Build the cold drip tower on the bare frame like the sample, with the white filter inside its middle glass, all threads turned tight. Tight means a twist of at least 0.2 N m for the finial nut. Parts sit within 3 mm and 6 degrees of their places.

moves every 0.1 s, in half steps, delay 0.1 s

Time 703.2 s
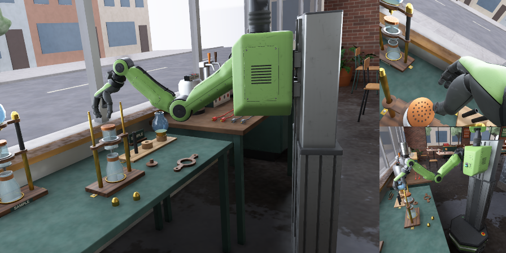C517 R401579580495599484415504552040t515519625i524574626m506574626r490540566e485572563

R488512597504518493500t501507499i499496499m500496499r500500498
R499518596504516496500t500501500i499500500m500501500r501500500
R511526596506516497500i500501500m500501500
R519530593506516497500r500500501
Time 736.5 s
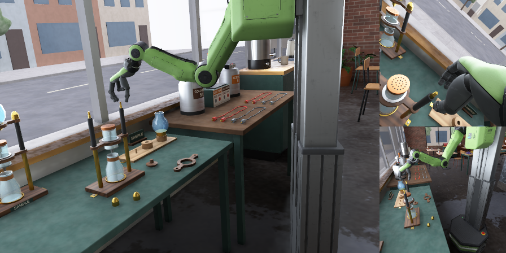C517 R421567586498600504409496541044t515518625i524576625m506576626r490540566e514543564

R541588535500512503500t500478498i500519499m500522499
R547586532500510500500i500510499m500514499
R554584530500510500500i500506499
R559582527499510501500
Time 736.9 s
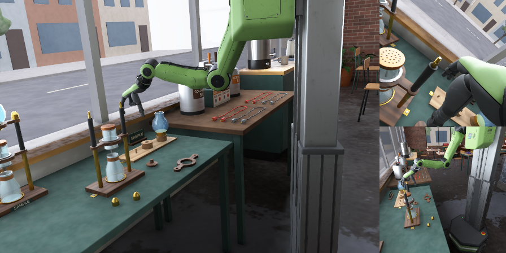C517 R431586594497600504413496549096t515490623i524603625m506605625r490540566e525548567

R564578525499508501500t500499500
R569572525500508500500
R572572522500508500500
R575568519499508499500
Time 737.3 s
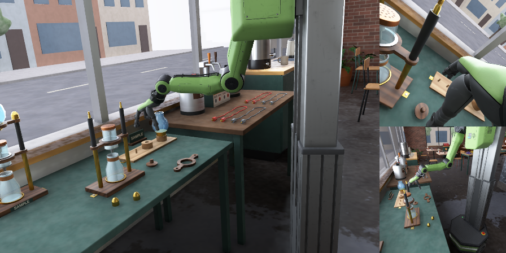C517 R447605600497600504417495555096t515488623i524606624m506606625r490540566e542551569

R579566517499506499500
R580564519499506499500
R580562516499506499500
R581560514497506497500
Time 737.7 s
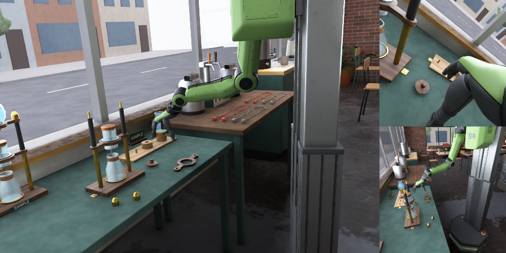C517 R462618603498600503419497559096t515488623i524606624m506606625r490540566e552551571

R577560513
R569562514499502499500
R552558512499502499500
R532550507499500499500
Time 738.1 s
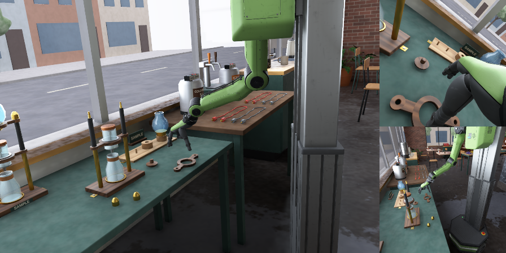C517 R480633606499600501421499561096t515488623i524606624m506606625r490540566e562550571

R514538502
R504526501
R500514500
R500506500
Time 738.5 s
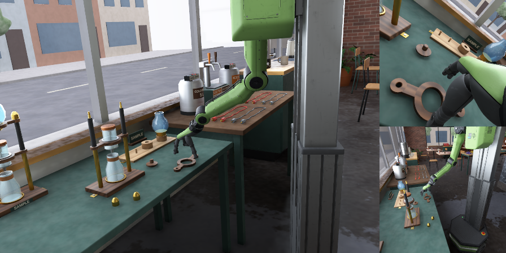C517 R483641607500600500421500561096t515488623i524606624m506606625r490540566e559551570

hold
hold
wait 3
R500498500
hold
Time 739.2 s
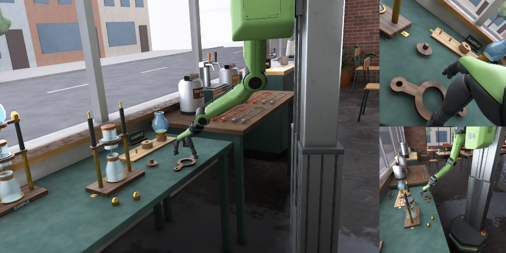C517 R483641607500600500421500561096t515488623i524606624m506606625r490540566e559551570

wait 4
R500500500
hold
R500502500
R501508499500498500500
R501516496
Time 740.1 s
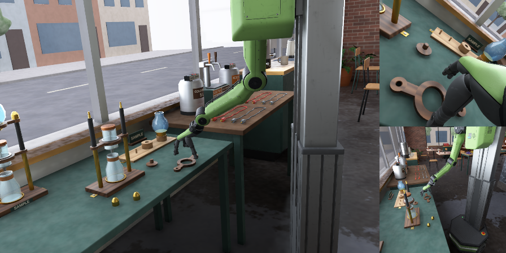C517 R483642607500600500421500561096t515488623i524606624m506606625r490540566e559551570

R501522496500498500500
R501524499
R501524499
R500520497500498500500
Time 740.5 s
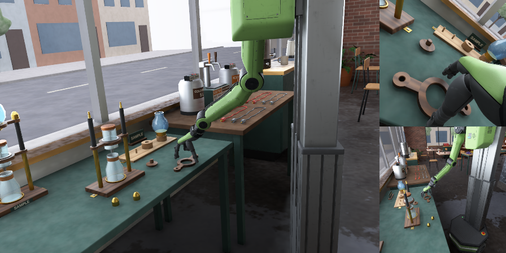C517 R483646606500600500420500560096t515488623i524606624m506606625r490540566e556551569

R501514499
R500508500
R500504500
hold
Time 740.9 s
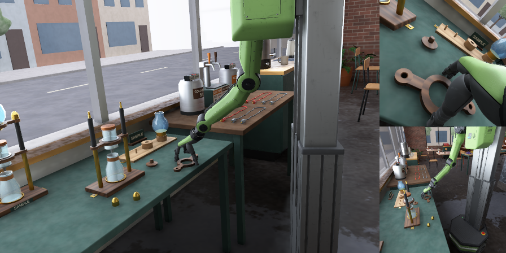C517 R483649606500600500419500559096t515488623i524606624m506606625r490540566e552552569

hold
Rt500510501i500492501m500494500
hold
Rt500508501i500493501m500494501
R500500500t500506500i500494500m500494500
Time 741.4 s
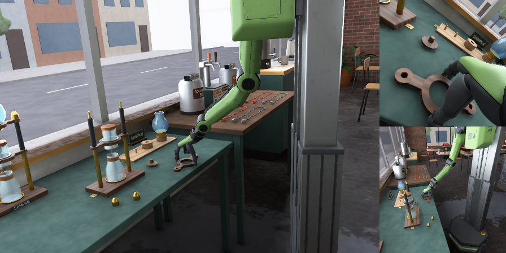C517 R483649606500600500419500559089t515497624i524599625m506602625r490540566e552552569

Rt500501500i500499500m500494500
hold
Rt500503500i500498500m500499500
Rt500512501i500493501m500496501r500500499
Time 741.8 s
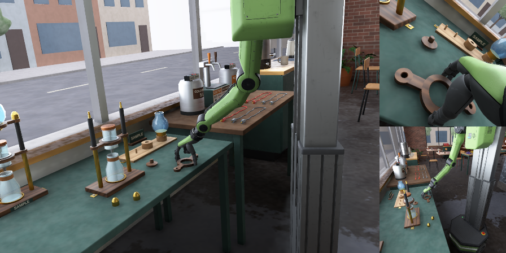C517 R483649606500600500419500559086t515497624i524598625m506598625r490540566e552552569

Rt500520501i500490501m500492500r500500497
Rt501525500i499488501m500489500
Rm500489500r500500497
Ri499487501m500488500r500500497
hold
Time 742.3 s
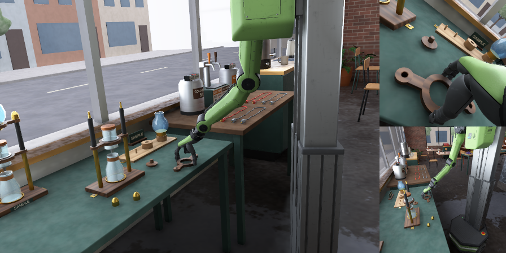C517 R483649606500600500419499559083t515500624i524597625m506597625r490540562e552552569

Rr500500497
hold
Rr500501497
hold
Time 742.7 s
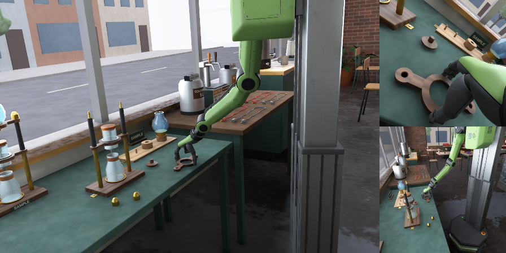C517 R483649606500600500419499559082t515500624i524597625m506597625r490541559e552552569

hold
R501502499r500501498
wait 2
R501496499
R500488497
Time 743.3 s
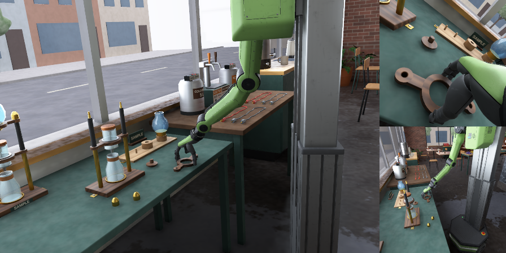C517 R484649606499600500419499559082t515500624i524597625m506597625r490542556e552552569

R499480499
R499474499500502500500
R500468497
R499464499500502500500
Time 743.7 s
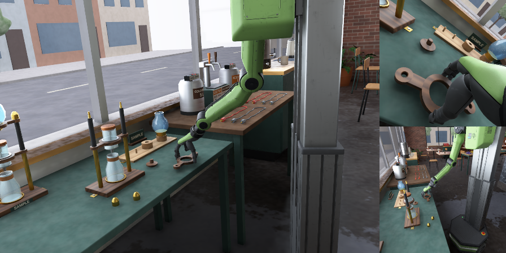C517 R484645606500600500420500560082t515500624i524597625m506597625r490542556e558551570

R500466500500504500500
R500468500
R500476500
R499482499
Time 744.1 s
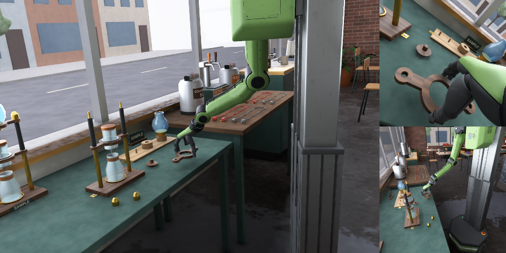C517 R484637606500600500421500561082t515500624i524597625m506597625r490542556e563550571

hold
hold
hold
hold
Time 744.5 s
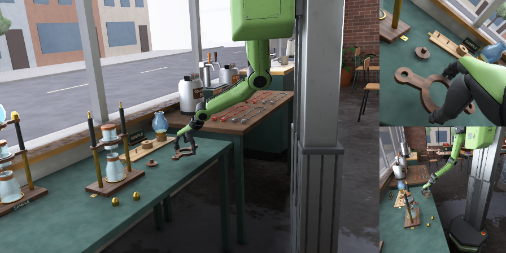C517 R484636606500600500421500561082t515500624i524597625m506597625r490542556e563550571

B500500504
B500500516
Rt502523500i498486501r500501500 B500500532
R497498497 B500500548
B500500559
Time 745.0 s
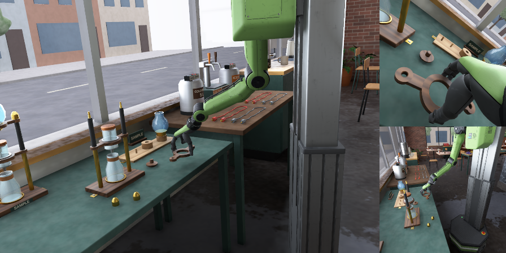C517 R479636602500600500418499558082t515500624i524597625m506597625r490542556e560550571

B500500566
B500500568
B500500566
B500500558
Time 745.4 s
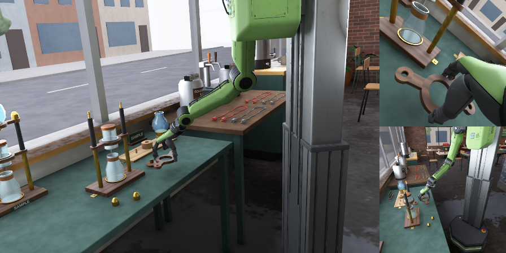C517 R457636581500600500408500538082t516499624i524597625m506596625r490543556e542550568

B500500547
B500500534
B500500518
R501500501
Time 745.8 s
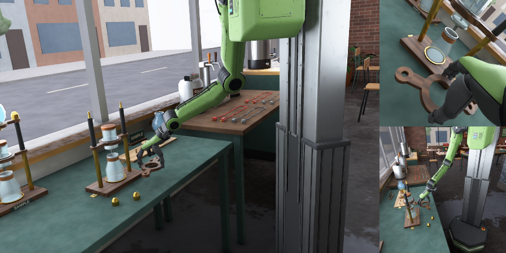C517 R447636568500600500404500527082t516499624i524597625m506596625r490543556e535550566

R503500503
hold
hold
Rt500524500m501489500
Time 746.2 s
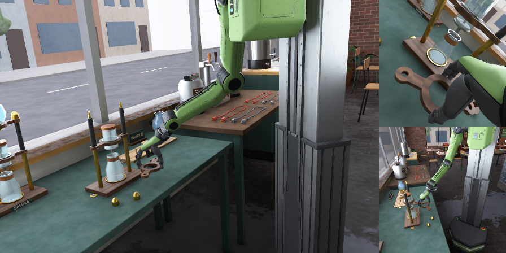C517 R447636567500600500403500526082t516499624i524597625m506596625r490543556e534550566

hold
hold
R499488499500502500500
R496474499500504500500
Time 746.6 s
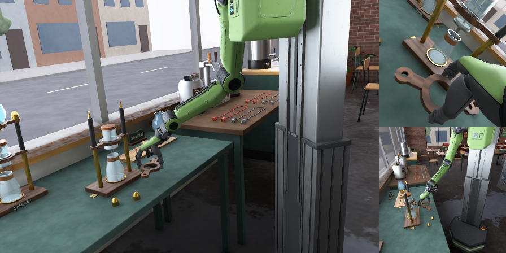C517 R447636567500600500403500526082t515499624i524597625m506597625r490543556e534550566

R494460497500506500500
R493446496500508500500
R488428495500510500500
R487414494500512500500
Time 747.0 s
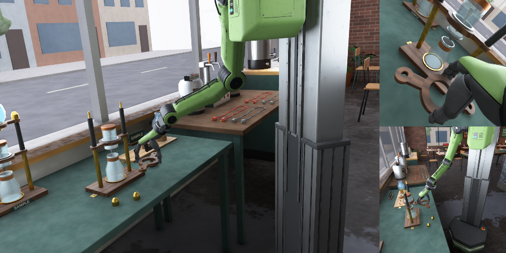C517 R446625567500600500405500531082t515499624i524597625m506597625r490543556e537548571

R484404491500514500500
R481400488501514499500
R478400486503514500500
R474400484501516501500
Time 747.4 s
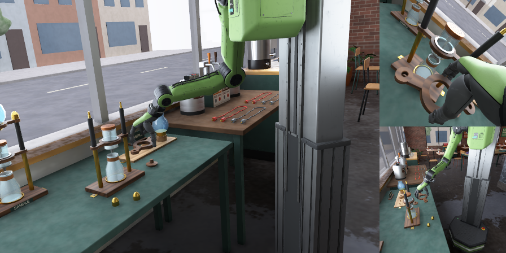C517 R442607565500600500408500540082t515499624i524597625m506597625r490543556e536546575

R469402483501516501500
R465404485503516500500
R458406489503516500500
R451410491501514499500
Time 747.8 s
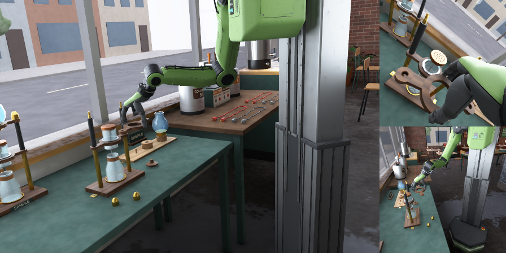C517 R436585562499600502414498550082t515499624i524597625m506597625r490543556e527545575

R442416496500514500500
R434422502500514500500
R430436509500512500500
R430450515500508500500
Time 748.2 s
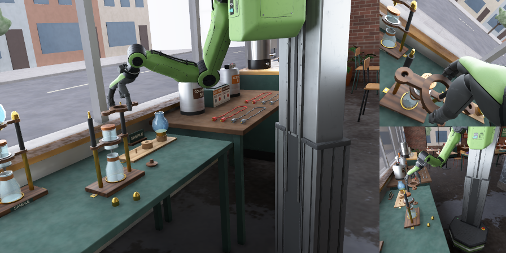C517 R423566561499600502420498560082t515499624i524597625m506597625r490543556e509543571

R437472519500506500500
R450490520500504500500
R475508513
R493518505500498503500
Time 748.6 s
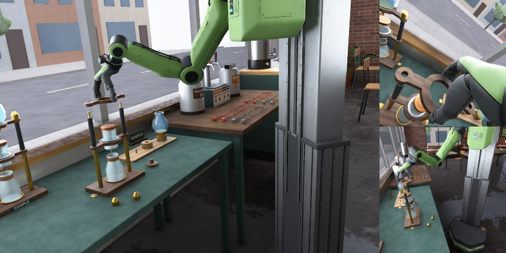C517 R410560565500600501423499563082t515499624i524597625m506597625r490543556e496539567

R501514501
hold
hold
hold
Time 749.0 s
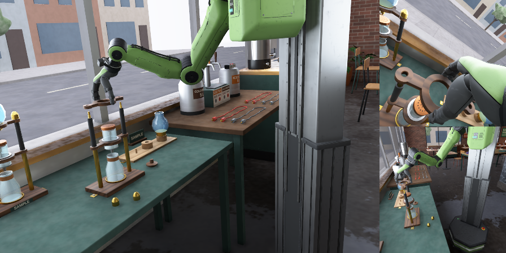C517 R409562566499600501422499563082t515499624i524597625m506597625r490543556e497539567

R500506500500500497500
R500512500
R500516500500500497500
R500516500
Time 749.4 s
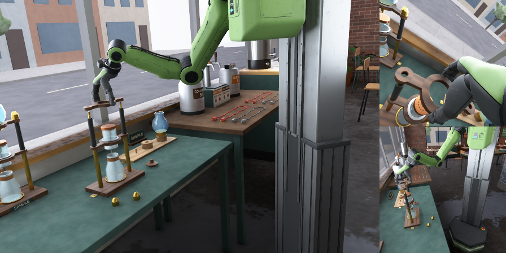C517 R409564566501600501422500563082t515499624i524597625m506597625r490543556e497539567

R500514500499500499500
R500514500
hold
hold
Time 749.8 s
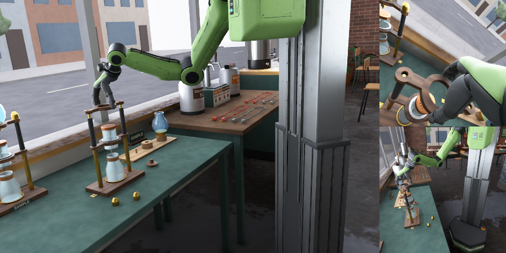C517 R409567566502600500422501563082t515499624i524597625m506597625r490543556e497540566

hold
hold
R503508500
R503516500
R500518500499500499500
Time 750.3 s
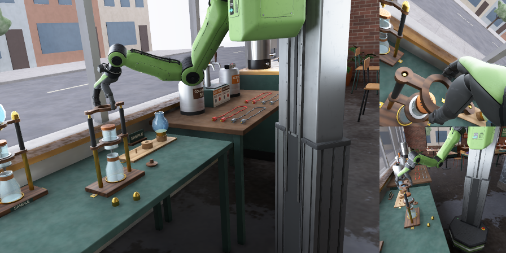C517 R409569566502600500422501563082t515499624i524597625m506597625r490543556e498540566

R500516500
hold
hold
R500500500
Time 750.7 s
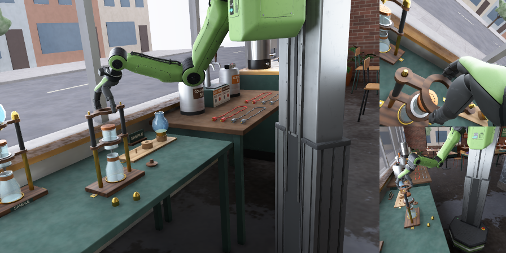C517 R409571566502600500422502563082t515499624i524597625m506597625r490543556e498541566

hold
Rt500518501i500489502m500492500
Rt500506501i500496501m500497500
Rt500499500i500501500m500501500
Rt500498500i499502500m500502500
Rt500498500i499504500m500504500
Rt500497500i500504500m500504500
Rt500492499i500504500m500507500r500498504
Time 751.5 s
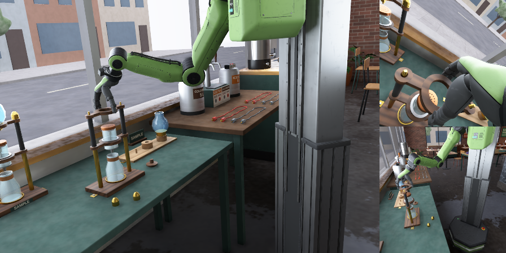C517 R409571566502600500422502563091t515495624i523601625m506601625r490543556e498540566

Rt500494500i500503500m500503500r500499505
Rr500499506
Rr500499506
R499498499
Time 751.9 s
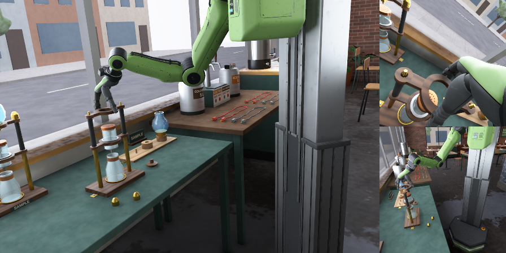C517 R409571566502600500422502563096t515489623i524604625m506604625r490541563e498540566

R499486499500502500500r500499503
R501472499500504500500t500506501i500496500m500495500
R503458494499506501500t500514501i500488500m500488500r500500501
R503450484499502501500i500488500m500488500
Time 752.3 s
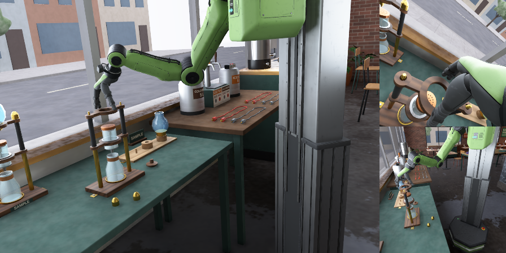C517 R409566565502600499424502565089t515494624i523598625m506598625r490540565e497540566

R510460456499488501500i500488500m500488500
R522480425497474500500i500487500m500488500
R530504414497468500500t500502498i500488500m500488500
R531520412496466502500t500509499i500495500m500495500
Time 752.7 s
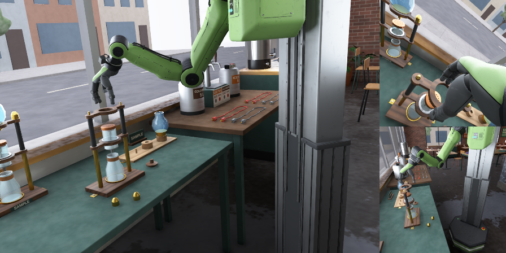C517 R412560554501600498416502555065t515504625i523583625m506584625r490540566e497541563

R530542416496464502500t500511500i500496500m500495500
R527562425497464500500t500502500m500498500
R525578434497468497500t500506500i500493499m500493499r500500499
R524586444497472497500t500499500i501500500m500499500r500500501
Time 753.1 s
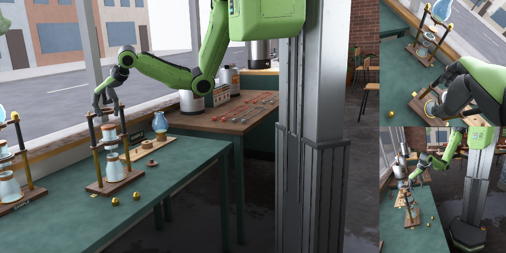C517 R418571537501600496405502531051t515512624i523578625m506578625r490540566e506548554

R523590451499474499500t500509500i500497500m500497500r500500499
R525592455499476501500t500502500i500502501m500502501r500500501
R525594458499478501500i500501500
R525594461500478500500
